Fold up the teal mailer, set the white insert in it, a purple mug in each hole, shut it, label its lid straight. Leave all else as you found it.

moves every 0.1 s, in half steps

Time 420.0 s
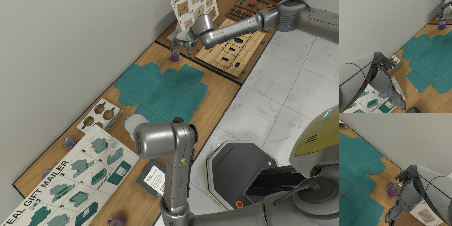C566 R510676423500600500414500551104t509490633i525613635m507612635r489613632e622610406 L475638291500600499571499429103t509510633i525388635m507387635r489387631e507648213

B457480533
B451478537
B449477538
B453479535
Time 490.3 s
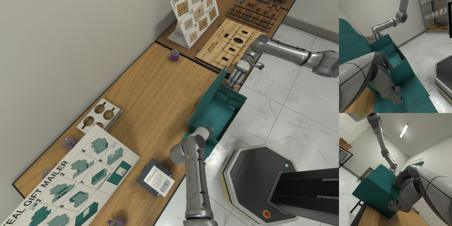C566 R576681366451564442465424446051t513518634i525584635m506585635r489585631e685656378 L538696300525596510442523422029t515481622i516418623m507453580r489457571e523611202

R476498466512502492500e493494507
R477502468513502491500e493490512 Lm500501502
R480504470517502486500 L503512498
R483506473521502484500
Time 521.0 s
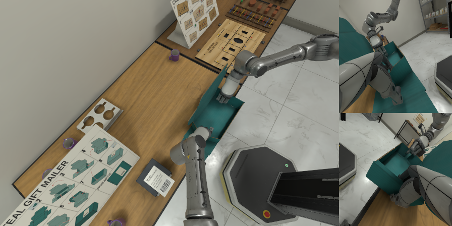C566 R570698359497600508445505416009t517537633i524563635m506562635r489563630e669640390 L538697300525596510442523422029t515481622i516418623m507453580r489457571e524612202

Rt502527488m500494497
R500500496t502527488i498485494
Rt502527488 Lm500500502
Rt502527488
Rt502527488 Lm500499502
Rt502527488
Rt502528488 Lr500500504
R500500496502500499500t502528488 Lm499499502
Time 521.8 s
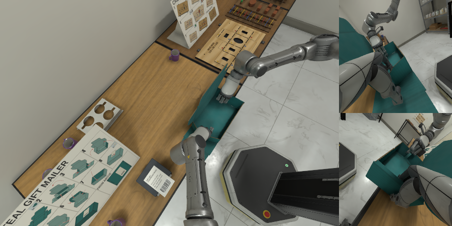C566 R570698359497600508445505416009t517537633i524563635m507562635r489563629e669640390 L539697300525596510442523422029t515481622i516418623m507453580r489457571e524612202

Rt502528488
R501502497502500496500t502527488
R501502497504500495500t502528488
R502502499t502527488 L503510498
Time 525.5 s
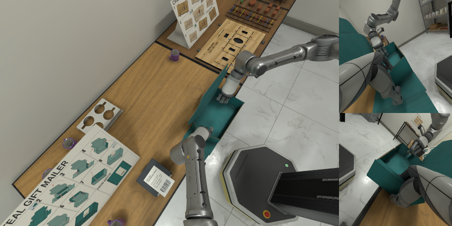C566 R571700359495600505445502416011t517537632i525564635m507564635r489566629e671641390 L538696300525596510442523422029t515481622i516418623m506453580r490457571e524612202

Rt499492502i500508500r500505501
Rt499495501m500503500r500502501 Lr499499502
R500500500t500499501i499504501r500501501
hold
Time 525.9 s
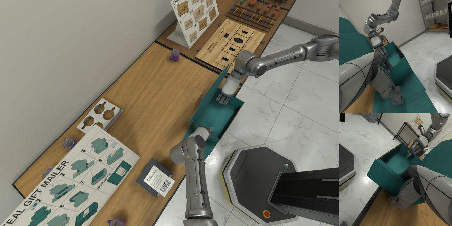C566 R571700359495600505445502416024t515531634i525571635m507570635r489570631e671641390 L538697300525596510442524422029t515481622i516418623m506453580r489457571e524612202

R500498500t500499501i500503501m500501500r500502500
R501494502 L503510498
R501490502m499501500r500501500 Lm501499502
R503486501
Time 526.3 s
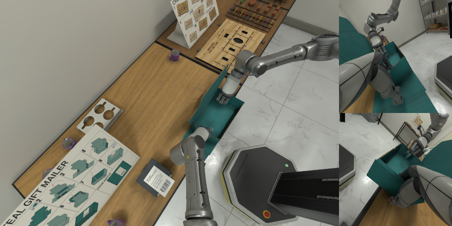C566 R571699359495600505445502416027t515530634i525574636m507572636r489572631e671640390 L538697300525596510442524422029t515481622i516418623m507453580r489457571e524612202

R504486502i500498500m499499500 Lr501499503
R502490503i500497500
R501494502i500496500
Ri500496499m501498499 Lr500500502
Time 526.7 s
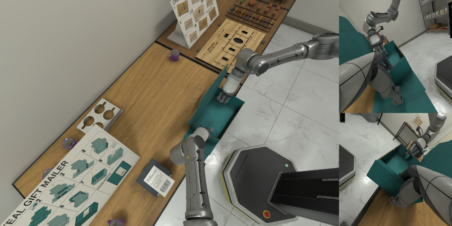C566 R571697360495600505445502416027t515530635i525573636m506572636r489572631e671639391 L538697299525596511442524422029t515481622i516418623m507453580r490456571e524612202

Ri500496499m501498499 L504510500m499500502
Lr499500502
hold
Rt501504499m500498500r500498500
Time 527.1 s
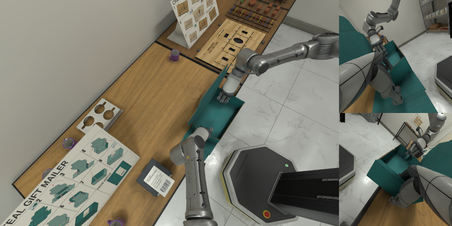C566 R571697360495600505445502416025t515530635i525572636m507571635r489572631e671639391 L538697300525596511442524422029t515481622i516418623m507453580r489457571e524612202

Rt501506500i500499500m500496501r500496500 Lm500500503
Rm499500500r500495500
Rt501504501m500501500r500495500
Rt501504500m500501499r500498500 L506510498
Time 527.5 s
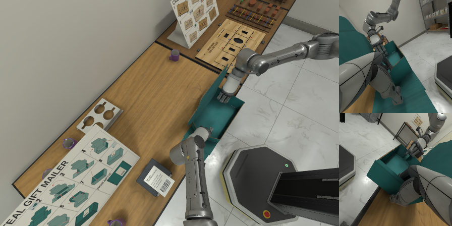C566 R571697360495600505445502416019t516536635i525572636m506571636r489568631e671639391 L538697300525596511442524422029t515481622i516418623m507453580r489457571e524612202

Rt501505500r500501500
Rt501506500
Rt501505500
Rt500503499i499496499m500499500r500499500 Lr500500503
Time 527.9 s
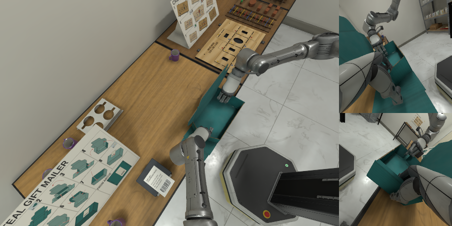C566 R571697360495600505445502416015t517541635i525572636m507571635r489569632e671639391 L538697300525596511442524422029t515481622i516418623m507453580r489457571e524612202

Rt501514494i499489497m500496499r500497499
Rt503526488i498483494m500492497r500495498
Rt503530485i498482494m500492497r500495498
Rt503528487r500497499
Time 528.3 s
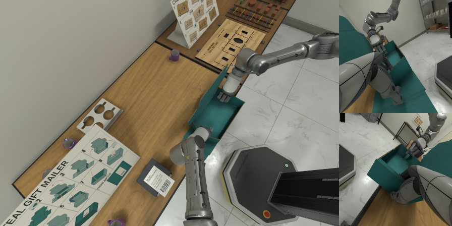C566 R572697360495600505445502416005t518545633i525566634m507566634r489565630e671639391 L538697300525596511443524422029t515481622i516418623m507453580r489457571e524612202

Rt502527487 Lr500499502
Rt502526487
Rt502526487
Rt502526487
Rt502526487
Rt502526487
Rt501526488r500498499
Rt501526488 Lm499500504
Rt501526488 Lr500499503
Rt501526487
Rt501526487 Lm500499503
Rt501526487
Rt501525487 Lr499499502
R498500494t501525488
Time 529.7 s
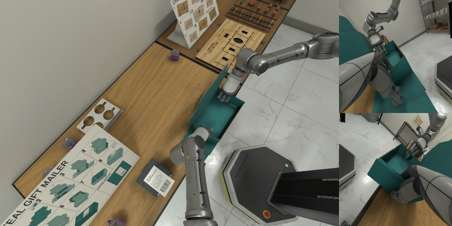C566 R572697360496600505445502416004t518546633i525566635m507566634r489565630e671639391 L538697300525596511443524422029t515481622i516418623m506454580r489457571e524612202

R498502494t500525488 Lm501499503
R497504495t500525488
R497504495t500525488
R498504494t500525488
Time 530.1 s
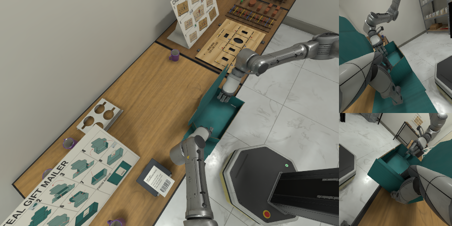C566 R572698360495600505445502416004t518545633i525566635m507565634r489565630e671639391 L538697300525596511443524422029t515481622i516418623m507453580r489456571e524612202

R498504494t500525488
R498504494t500525488 Lm499499503
R498504494t500525488i498487495 Lr501500503
R498504494t500525488
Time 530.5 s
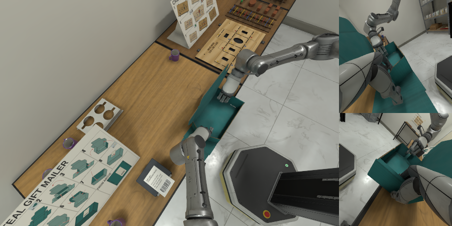C566 R572699360495600505445502416004t518545633i525566635m507565633r489564630e671640391 L538697300525596511442524422029t515481622i516418623m507453580r489456571e524612202

R498504494t500525488
R498504494t499525488 Lr500500502
R498504494t499525488
R498506494t499525488
Rt499525488 Lm500500502
Rt499525488 Lr499500502
Rt499525488
Rt499525488
Rt499525488 Lm500500502
Rt498525488
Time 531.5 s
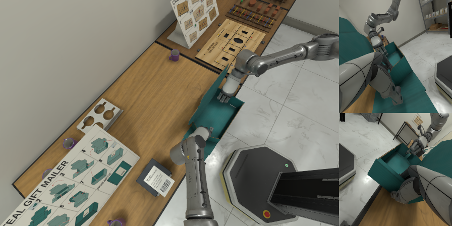C566 R572699360495600505445502416004t518545633i525565634m507565633r489564630e671640391 L538697300525596511442524422029t515481622i516418623m507453580r489457571e524612202

Rt498525488 L502494499499500498500t500498500i500503500m500500501r500500501
Rt498525488 L505480497496500498500t501495500i501505500r501500500
Rt498524488 L507460496m500500499
Rt498524488 L509436496i501505500r500500499
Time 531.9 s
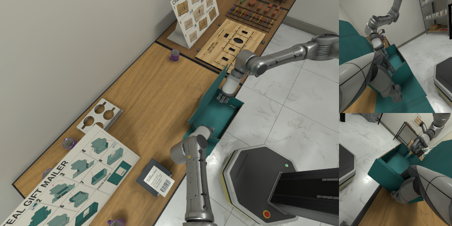C566 R571699360495600505445502416004t518546633i525566634m507566633r489564630e671640390 L539691299526596509443523421022t515476622i517423623m507453581r490457572e523609201

Rt498524488r500498499 L515428505503500505500t500497500i500505500e489450490
Rt497524489 L529442519506500517500t500497500i500505500
Rt497524489 L539462534509498525500t500496500i500505500
Rt497524489 L543482541513496527500t501496500i501505500
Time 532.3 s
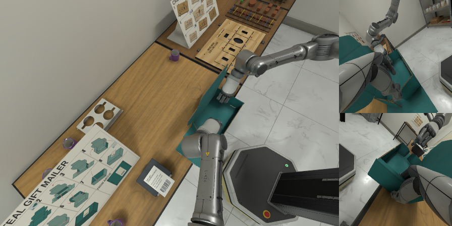C566 R571699360495600505445502416004t518546633i525566634m507566633r489565630e671640390 L545680305512598514441518422015t516473622i518429624m507453580r489457571e520598201

Rt497524489 L542494539513496527500t501496500i501505500
Rt497524489 L547496539515498526500t501496500i501505500e503530512
Rt497524489 L548496538515500526500t500496500i500505500e517586494
Rt497523489m499495498 L547498539516498528500t500496500i500505500
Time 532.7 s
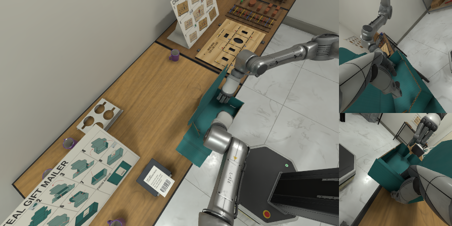C566 R571699360495600505445502416004t518546633i525566634m507566633r489565630e671640390 L554679314492597523438513423007t517468622i519435624m507453580r489457571e521603203

Rt497523489 L547500543515494531500t500496501i500505500
Rt496523489 L549500547516494532500t501496501i501505500
Rt496523489 L549500549517494534500t501496500i501505500
Rt496523489 L548500548517496534500t501495500i501505500
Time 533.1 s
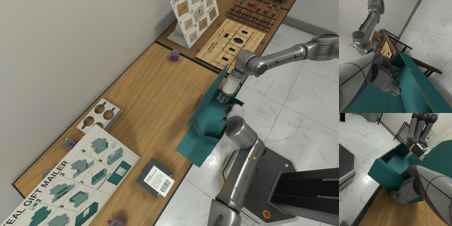C566 R571699360495600505445502416004t518546633i525566634m506566633r489565630e671640390 L563679325469589532438507422000t517463622i520441624m507453580r489457571e529626208

Rt496523489 L548500548516496535500t501495500i500505500
Rt496523489 L552502555515494533500t501495500
Rt496523489 L556504564515494531500t501495500
Rt495523489 L555508574512496526500t500499500i500502499
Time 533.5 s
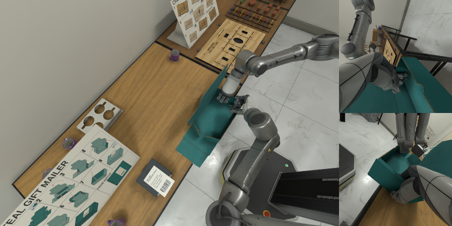C566 R571699360495600505445502416004t518546633i525566634m506566633r489565630e671640390 L573678338449576540440501420000t518457623i519444624m507453580r489457571e540644221

Rt495523489 L551514579505498516500t501494497i502507496m500500499r500500499
Rt495523489 L541514571t500497499i501504498m500500496r500500497
Rt495523489 L531510556501500502500t500497499r500500497
Rt495523489 L519506533m500500497r500500497
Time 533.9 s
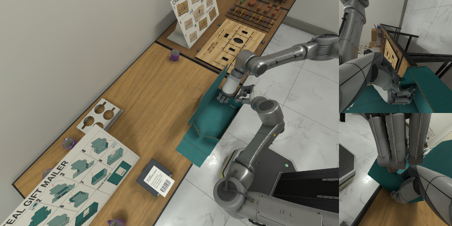C566 R571699360495600505445501416004t518546633i525566634m506566633r489565630e671640390 L581681353445573540440500420000t518457622i520445624m507453576r489457568e549650238

Rt494523489 L508502512m500500497r500499497
Rt494522489
Rt494522489 L499500498
Rt494522489 Lt500498499
Rt494523490 L499506498501500502500e494496499
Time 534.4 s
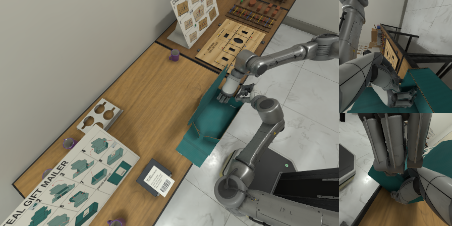C566 R571699360495600505445501416004t518546632i525566634m506565633r489565630e671640390 L582681354445573541440500420000t518457622i520445624m507453574r489456566e550651240

Rt494523490 L496514498502502503500i500502498e498500494
Rt494523490 L493518497e502506489
R501506497t493523489 L496518498e505508492
Rt493523489 L499516498e504508495
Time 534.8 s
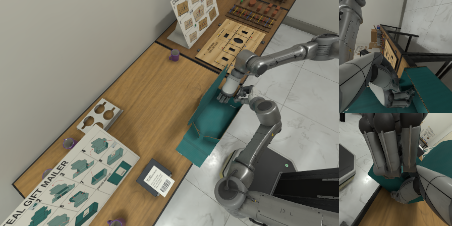C566 R571699360495600505445502416004t518546633i525566634m506565633r489565630e671640390 L581684354444572542439500420000t518457621i520445623m507453574r489456566e550651239

R501508497t493523489 L499522498t502491497i502509495e506508494
Rt493523489 L499530498t504483493i504516490m500499499r500500499e509510492
R501508497t493523489 L500534496t504480491i504518487m500499497r500499497e511512491
R501508497t493523489 L500536496m500500497e510514489
